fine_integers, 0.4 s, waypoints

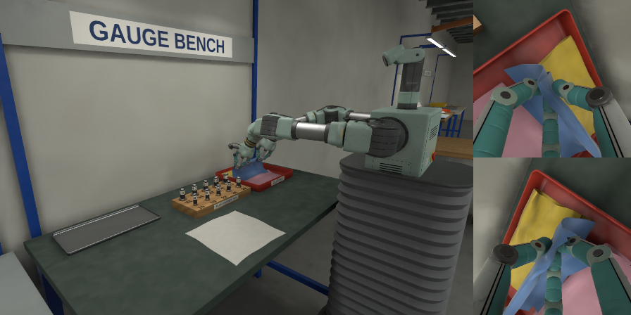R 748 -95 945, 54 0 -84, -84 0 -54, 5, tips 0 -8 146, 8 7 147, -9 8 147. L 746 100 946, 54 0 -84, 84 0 54, 5, tips 0 9 147, 9 -7 147, -8 -7 147. Base. Camera -192 1156 1372, 64 -72 -26, -75 -67 0
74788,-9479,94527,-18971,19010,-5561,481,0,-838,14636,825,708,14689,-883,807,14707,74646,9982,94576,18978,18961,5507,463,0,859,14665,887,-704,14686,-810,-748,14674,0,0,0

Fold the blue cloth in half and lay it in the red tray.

76257,-9389,92688,-18806,18829,-5871,0,0,-298,14366,897,471,14640,-796,428,14689,76258,10059,92750,18782,18761,5779,0,0,261,14375,898,-498,14678,-804,-502,14687,-2,0,0
